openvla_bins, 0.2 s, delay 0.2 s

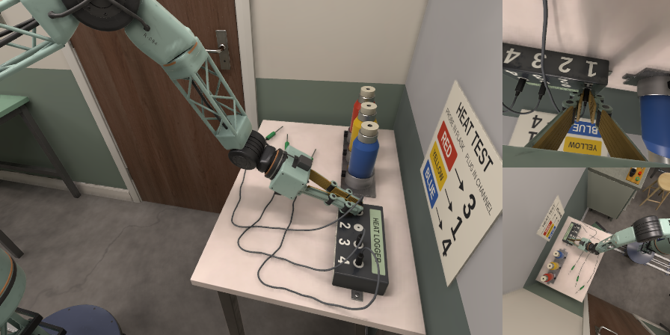R 289 105 841, 89 46 8, 26 -62 74, 14. Camera 731, -7 -76 -64

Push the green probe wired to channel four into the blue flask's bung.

127 127 129 128 129 128 38
